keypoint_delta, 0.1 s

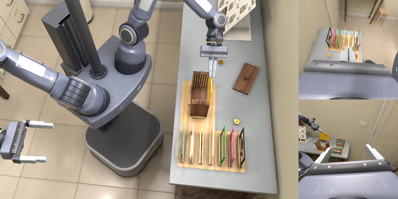R -377 855 333, 98 21 0, 4 -16 -99, 110. L 204 1061 702, -9 59 -80, -99 0 11, 2. Base. Camera 2169, -5 87 48, 100 6 0

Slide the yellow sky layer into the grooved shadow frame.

R500500500 L506510535505500500496500501 B500500500
